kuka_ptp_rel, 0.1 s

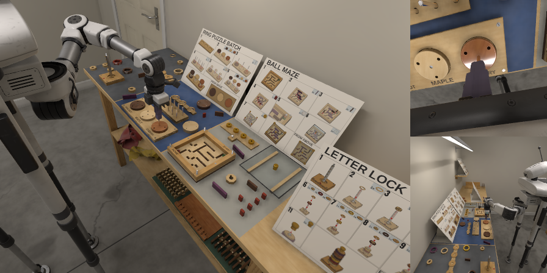R joints -61 107 86 136 75 81 105, 568 -52 78, 0 0 -100, 0 -100 0, 0. Torso joints 611. Base. Camera 181 -800 696, 49 57 -66, 78 -63 4

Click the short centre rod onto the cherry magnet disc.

PTP_REL {A1 -0.08, A2 0.17, A3 -0.47, A4 -0.09, A5 -0.46, A6 0.22, A7 0.10}
